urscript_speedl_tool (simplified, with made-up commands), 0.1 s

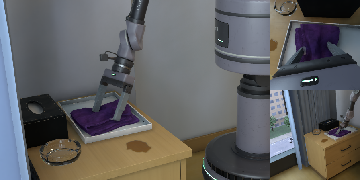R -126 574 1413, -37 86 -34, -68 0 73, 100. Camera 1136, -2 33 94, 100 5 0

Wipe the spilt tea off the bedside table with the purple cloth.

speedl(in_tool([0.002, -0.006, -0.001, 0.01, 0.02, -0.05]), a=5)
rq_move(46)
